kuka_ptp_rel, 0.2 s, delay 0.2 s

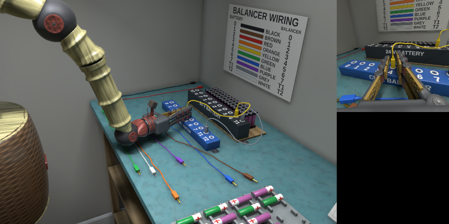R joints 8 22 92 48 155 73 6, 734 13 61, 96 27 -2, 27 -96 2, 19. Torso joints 299. Base. Camera 239 -877 576, 38 80 -45, 90 -43 0

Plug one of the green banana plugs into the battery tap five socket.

PTP_REL {A1 2.83, A2 -9.76, A3 0.46, A4 8.39, A5 -6.29, A6 -1.73, A7 1.95}
GRIP(24.7)
